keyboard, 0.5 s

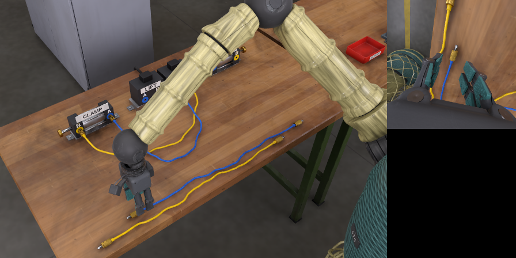R -147 1006 689, 1 100 0, -56 0 83, 50. Camera 1069, 1 72 69, 100 -1 0

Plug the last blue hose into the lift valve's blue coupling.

> a2 f42 s2 q1 x26
